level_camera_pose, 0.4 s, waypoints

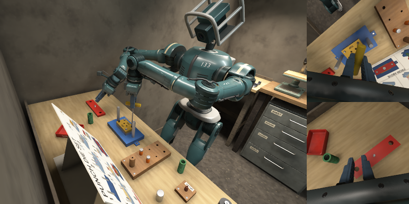R -274 495 819, -60 79 -16, -25 0 97, 18. L -51 402 650, 0 100 1, -15 1 -99, 16. Base. Camera 594, 6 50 86, 99 -11 0
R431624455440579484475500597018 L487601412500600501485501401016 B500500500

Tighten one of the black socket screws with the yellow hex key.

L487599412499600500465500406000
